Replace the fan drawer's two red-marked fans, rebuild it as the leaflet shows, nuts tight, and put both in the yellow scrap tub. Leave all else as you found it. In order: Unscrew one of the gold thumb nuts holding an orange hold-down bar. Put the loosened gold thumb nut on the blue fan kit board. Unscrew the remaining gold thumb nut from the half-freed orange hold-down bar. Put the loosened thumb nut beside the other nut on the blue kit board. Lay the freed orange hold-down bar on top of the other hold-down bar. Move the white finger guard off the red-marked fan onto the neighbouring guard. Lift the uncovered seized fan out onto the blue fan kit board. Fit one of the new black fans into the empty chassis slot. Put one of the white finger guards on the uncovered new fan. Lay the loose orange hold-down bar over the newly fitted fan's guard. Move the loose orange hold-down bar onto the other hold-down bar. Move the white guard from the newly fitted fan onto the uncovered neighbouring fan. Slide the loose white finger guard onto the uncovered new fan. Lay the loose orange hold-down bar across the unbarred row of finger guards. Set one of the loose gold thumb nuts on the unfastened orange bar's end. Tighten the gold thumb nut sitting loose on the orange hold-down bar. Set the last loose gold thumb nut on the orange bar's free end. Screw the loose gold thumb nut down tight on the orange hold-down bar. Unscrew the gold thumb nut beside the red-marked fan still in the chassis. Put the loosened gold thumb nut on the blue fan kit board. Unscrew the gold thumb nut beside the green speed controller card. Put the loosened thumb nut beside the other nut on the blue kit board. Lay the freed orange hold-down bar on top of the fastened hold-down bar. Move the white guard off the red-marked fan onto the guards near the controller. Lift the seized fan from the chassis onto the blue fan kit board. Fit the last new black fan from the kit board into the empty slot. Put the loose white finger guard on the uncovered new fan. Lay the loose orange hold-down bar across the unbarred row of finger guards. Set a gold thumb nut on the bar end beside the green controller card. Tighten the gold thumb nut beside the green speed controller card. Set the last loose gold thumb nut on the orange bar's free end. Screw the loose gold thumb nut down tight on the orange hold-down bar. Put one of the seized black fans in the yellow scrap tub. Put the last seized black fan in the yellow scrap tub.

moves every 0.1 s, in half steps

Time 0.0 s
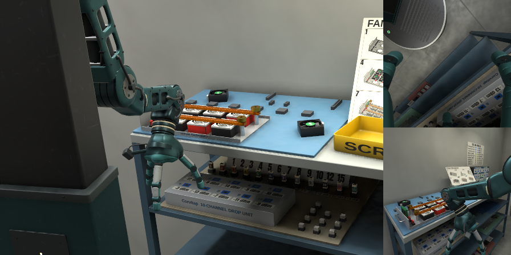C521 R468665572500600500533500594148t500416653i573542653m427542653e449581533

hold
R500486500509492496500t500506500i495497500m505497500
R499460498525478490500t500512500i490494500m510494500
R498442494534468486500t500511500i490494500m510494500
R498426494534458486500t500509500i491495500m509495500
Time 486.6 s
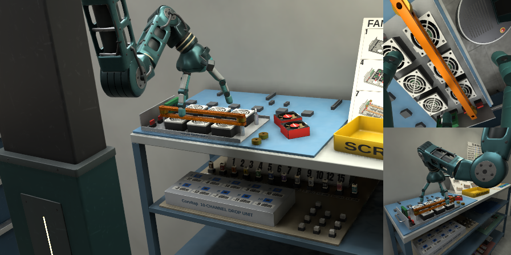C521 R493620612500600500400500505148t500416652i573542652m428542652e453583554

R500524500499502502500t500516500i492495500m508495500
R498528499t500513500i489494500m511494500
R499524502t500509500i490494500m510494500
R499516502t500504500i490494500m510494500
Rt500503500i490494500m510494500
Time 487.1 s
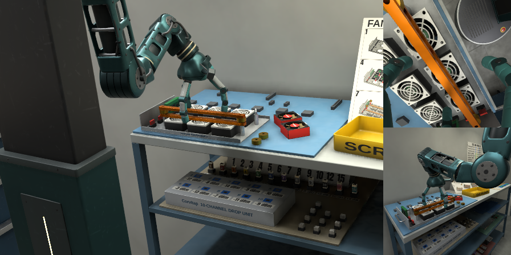C521 R493626612499600499400500506118t500432653i558533653m442533653e453583553

Rt500504500i490494500m510494500
Rt500506500i490494500m510494500
Rt500506500i492495500m508496500
Rt500527499i482490500m518490500
Rt500531500i490494504m517490500
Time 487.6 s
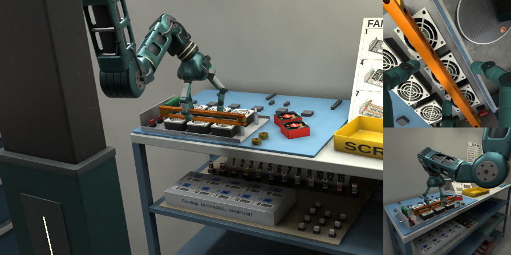C521 R493626612500600499400500506078t500451653i541523653m460523653e453583553

Ri489494503m516490500
Ri488493502m510494500
Ri485491500
Ri484491499
Ri484491497
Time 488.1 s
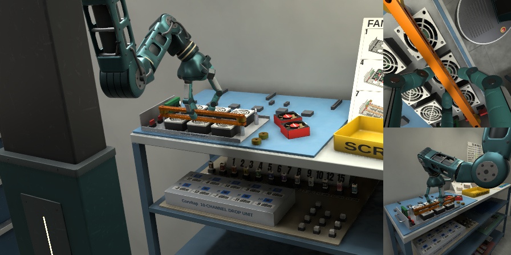C521 R493626612500600499400500506044t500468653i524514656m473516653e453583553

Ri484491496
Ri484491495
hold
Ri490494496
Rt500501499i486492493m501499499
Ri482490490
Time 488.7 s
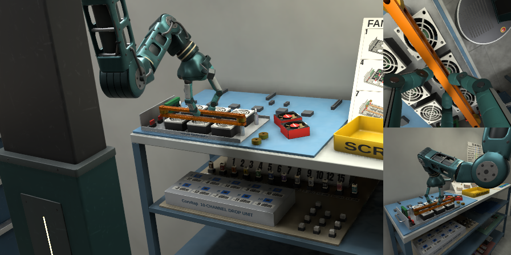C521 R493626612500600499400500506033t500468653i509505653m472516653e453583553

Rt500503498i481489488m502499498
Rt500504498i480489486m503498498
Rt500505498m505497498
Rt500506498
hold
hold
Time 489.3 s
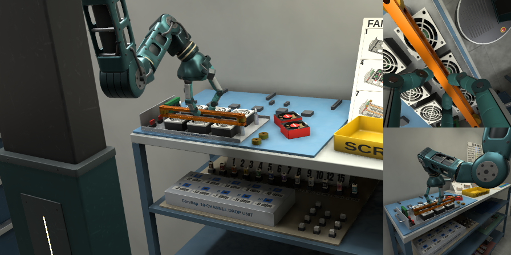C521 R493626612499600499400500506032t500468652i508505652m472516652e453583553

R506484508
R513472519
R527476542
R540488558500498500500
R547496569
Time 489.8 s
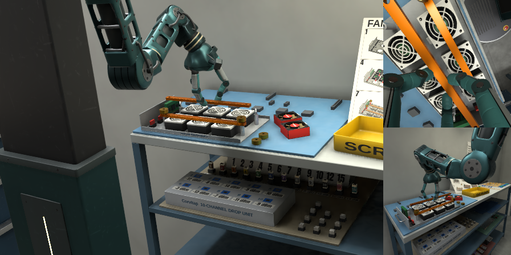C521 R500622621499600499400499505032t500468652i508505652m472516652e457581562

R545504565
R530516544
R515524523
R505518507
hold
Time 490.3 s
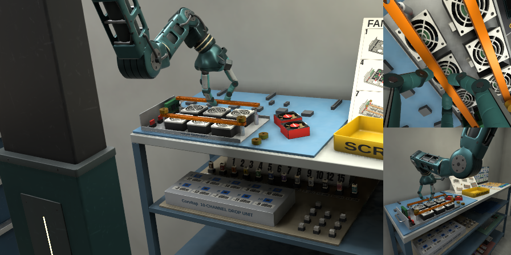C521 R505626630499600499400499505032t500468652i508505652m472516652e461577571

R500500500
hold
hold
R500500500503500500500
R500500497
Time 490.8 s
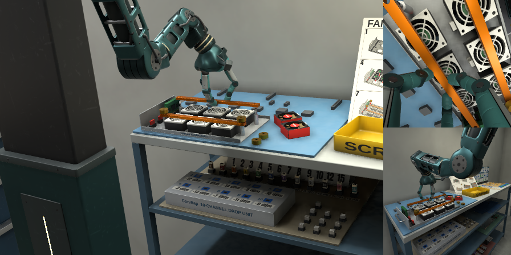C521 R505626630500600500400500505032t500468652i508505652m472516652e461577571

R500502497
R501504498
R500506500
R500506500
R499506502
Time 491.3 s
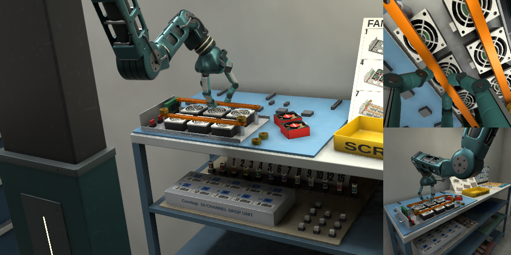C521 R505627630500600501400500505032t500468652i508505652m472516652e461578570

R500504500
hold
hold
R500492500500500497500
R499486502501500496500
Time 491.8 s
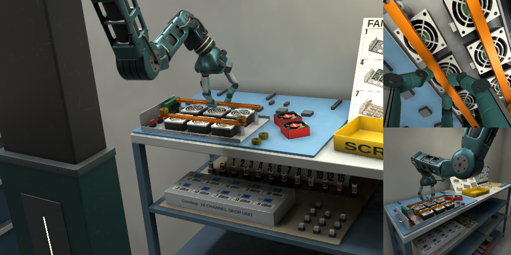C521 R505627630501600501400501505032t500468652i508505652m472516652e461578570

R499488502
hold
R500498500
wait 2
R500500500500498503500
hold
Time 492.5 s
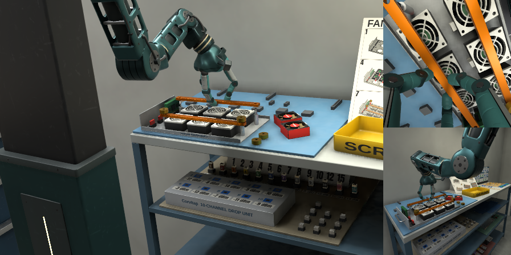C521 R505626630501600501400501504032t500468652i508505652m472516652e461578570

R501502498
R501504498
R500506500
R500506500
R500504500
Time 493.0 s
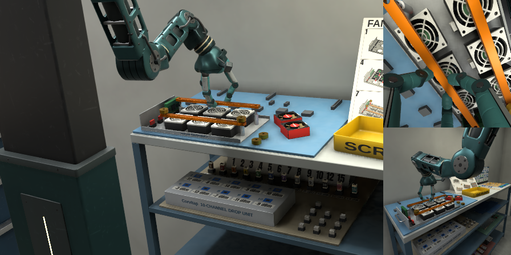C521 R505627630500600501400500504032t500468652i508505652m472516652e461578570

R500504500
hold
hold
hold
R500492500500500503500
R501484498502500504500
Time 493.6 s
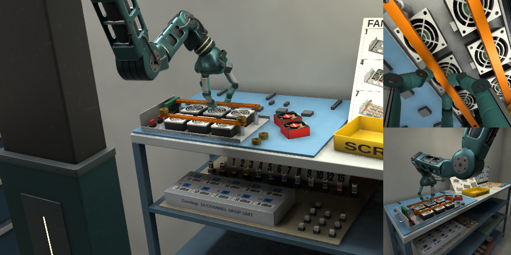C521 R505627630500600501400500504032t500468652i508505652m472516652e461578570

hold
hold
hold
hold
R497500500500500497500
R497502500
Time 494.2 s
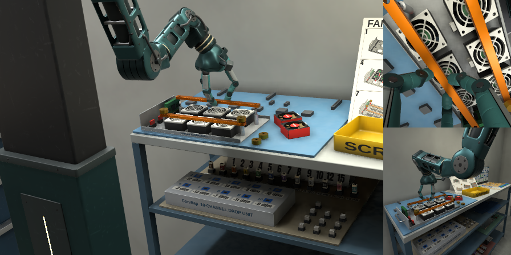C521 R505626629499600502400499504032t500468652i508505652m472516652e461578570

R500504500498500499500
R500506500
R502504501
R500504500
R500504500
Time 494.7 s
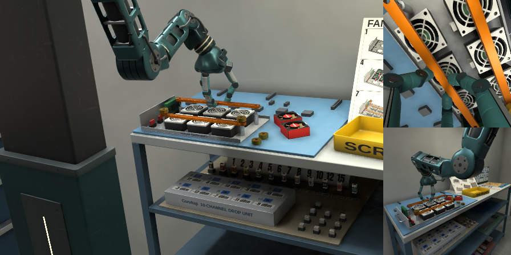C521 R505627630500600501400500504032t500468652i508505652m472516652e461578570

hold
hold
hold
R500510500
R500518500
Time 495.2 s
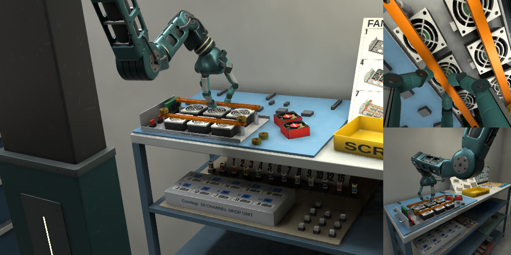C521 R505628630500600501400500504032t500468652i508505652m472516652e461578570

R500516500
hold
hold
hold
Rt500488500i510506499m487507500
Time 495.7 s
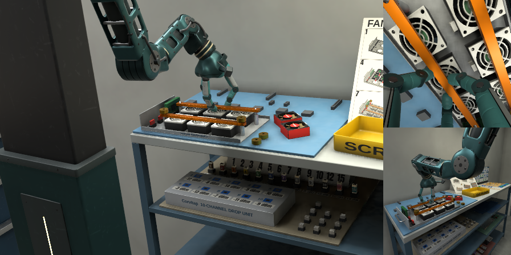C521 R505630630500600501400500504032t500468652i508505652m472516652e461578570

Rt500482499m485509499
Rt500476499
Rt500492500i510506501
Rt500504501i504502501m501499501
Rt500510501i501501501m505497501
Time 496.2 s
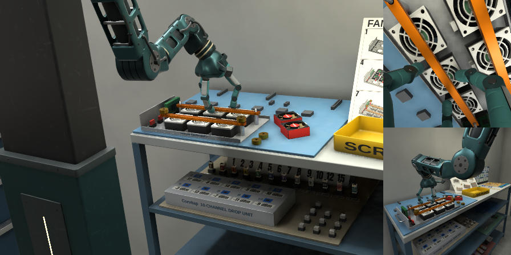C521 R505630630500600501400500504062t500453652i520512652m458524652e461578569

Rt500507501
hold
hold
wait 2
R500472500
R500444500
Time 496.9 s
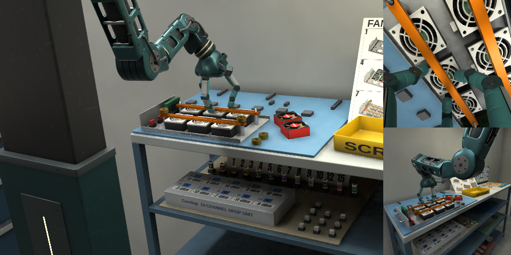C521 R505630630500600501400500504055t500458652i519511652m463522652e461578570

R500434500
R500442500
R500464500
R500486500
hold
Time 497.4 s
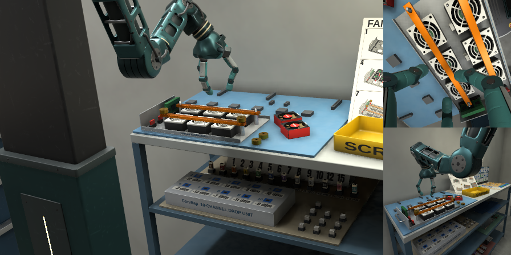C521 R505616630500600501400500504055t500458652i519511652m463522652e462577572

hold
B499500500
B491500500
B478500500
B470500499
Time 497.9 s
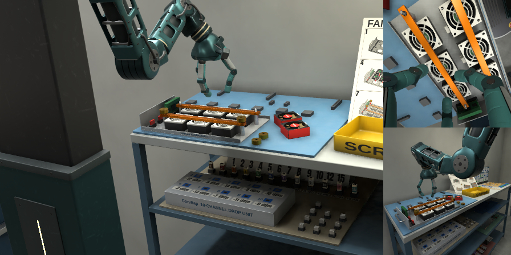C521 R503617626499600500400499504055t500458652i519511652m463522652e460577568

B473500499
B486500500
hold
hold
hold
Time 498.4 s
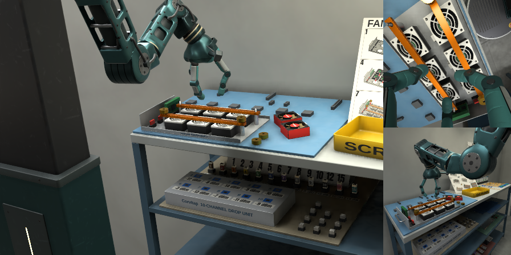C521 R499617621500600501400500504055t500458652i519511652m463522652e456577562

hold
hold
hold
hold
hold
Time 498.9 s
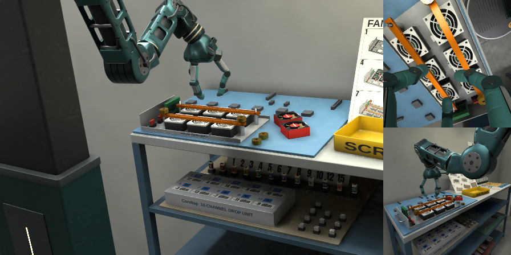C521 R499616620500600501400500504055t500458652i519511652m463522652e456577562

hold
R520502486500514500500t500506500i504502500m505497500
R538498462500528500500t500511500m509495500
R557498443500542500500t500512500m510494500
R570498436499550502500t500511500m510494500
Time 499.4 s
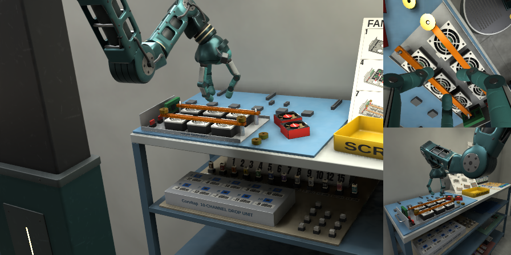C521 R508616612500600501404500526044t500469653i523513652m471517652e458577561

R577500434497556500500t500505500m504498500
R580500434497556500500t500503500m504498500
R577502434498556499500t500502499i497498499m502499499
R574504435498554499500t500507497i490494496m509495496
R562518443498546499500t500501500i499499500m501500500
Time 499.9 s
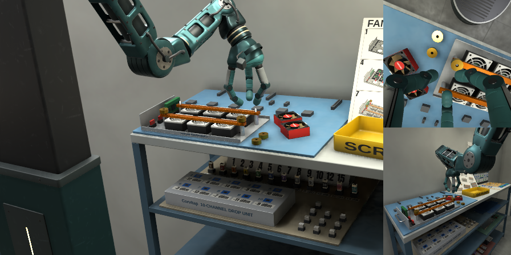C521 R528617595500600500428500570029t500476651i518510651m479512650e469574561

R550534453498536499500t500505499i495497498m506497498
R533548470498524499500t500497502i506503502m498501502
R517556486500514500500
R507556495
R501546498
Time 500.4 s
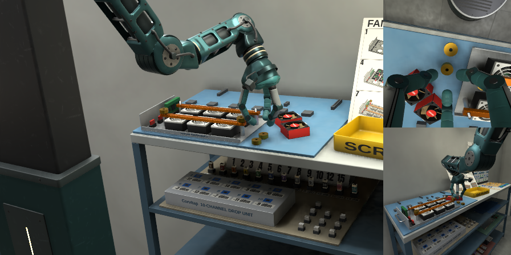C521 R535630589499600500440500580035t500474653i522513652m478513652e474572560

R498526499
R498510499
hold
hold
R498510499498500499500
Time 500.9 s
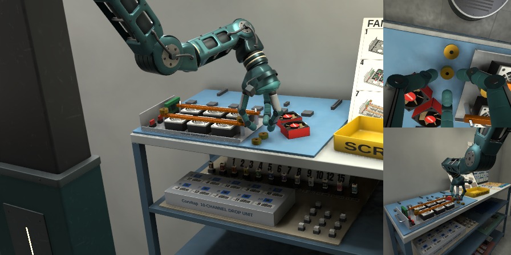C521 R534633589500600500440500580035t500474653i523513652m478513652e474573560

R497520495
R497526495
R500524497
R500514500
hold
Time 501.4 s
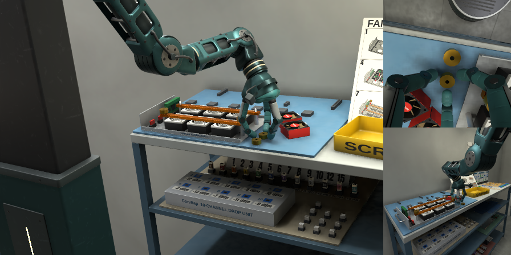C521 R534638588500600499440501580035t500474653i523513652m478513652e474573560

R500500500
hold
Rt500503500i498499500m502499500
Rt500506500i496498500m503498500
hold
Rt500506500i496498500m504498500
Rt500505500i496498500m503498500
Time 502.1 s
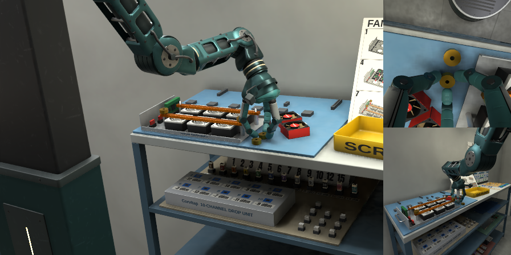C521 R534638588500600499440501580025t500481653i519511652m481511652e474573560

Rt500505500i496498500m504498500
Rt500501499i499499500m501499500
Rt500505497i494497497m506497497
Rt500510495i488493494m512493494
Rt500514494i484491491m516491491
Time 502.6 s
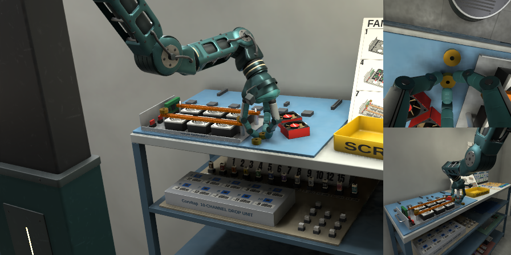C521 R534638588500600499440501580020t500483652i517510652m483510652e474573560

Rt500513494
R500500500
Ri484491491
hold
R500494500
R500474500
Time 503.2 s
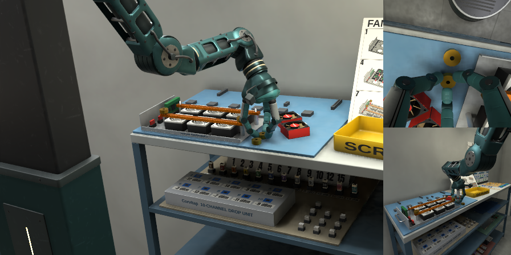C521 R534638588500600499440501580019t500484652i517510652m484509651e474573560

R499452502
R495438506500496500500
R487436512500488500500
R475444526500474500500
R461456543499458502500
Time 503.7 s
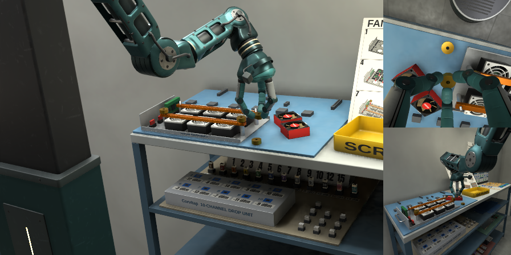C521 R532625590501600500435501576019t500484652i517510652m484509651e471574559

R444472560499442502500
R432482573500432500500
R427492580502424501500
R425498578502422501500
R425500578502422501500
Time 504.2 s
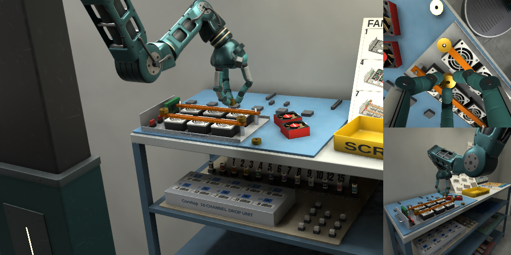C521 R514619610500600499402501521019t500484652i517510652m484509651e461577560

R427500580502424501500
R427500580502424501500
R427502580500422500500
R425502578500422500500
R426500581500424503500
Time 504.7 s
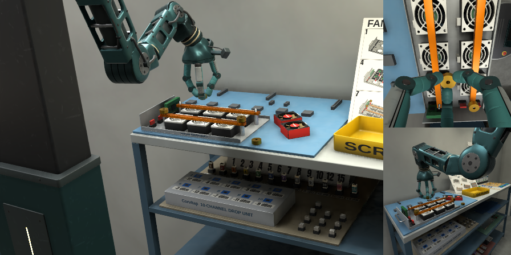C521 R495619630501600499412500452019t500484652i517510652m484509651e455577563

R427498580500424503500
R431502575502428501500
R449514554503446503500
R470526532502468501500
R487522515502484501500
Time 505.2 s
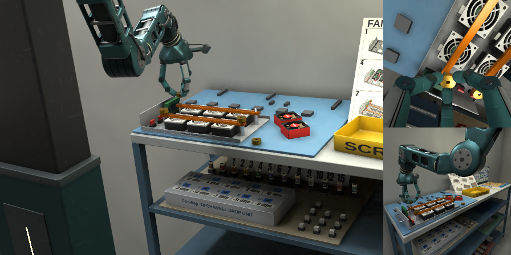C521 R479622647501600499449499414019t500484652i517510652m484509651e453575569

R496510505
hold
hold
hold
R502502501
